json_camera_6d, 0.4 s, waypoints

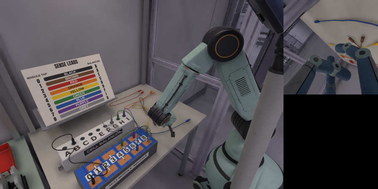R 165 142 879, 36 22 91, -92 -8 39, 28, tips 0 28 102, 16 9 146, -17 9 146. Base. Camera 742, 3 -84 -54
{"arm": {"position": [0.165, 0.142, 0.879], "rotation": [-0.160, 0.972, -0.175, -0.919, -0.082, 0.387], "gripper": 0.028, "thumb": [0.000, 0.028, 0.102], "index": [0.016, 0.009, 0.146], "middle": [-0.017, 0.009, 0.146]}, "base": [0.000, 0.000, 0.000]}

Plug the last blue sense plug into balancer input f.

{"arm": {"position": [0.213, 0.138, 0.934], "rotation": [0.265, 0.886, -0.379, -0.857, 0.397, 0.329], "gripper": 0.028, "thumb": [0.000, 0.028, 0.102], "index": [0.017, 0.009, 0.146], "middle": [-0.016, 0.009, 0.146]}, "base": [0.000, 0.000, 0.000]}
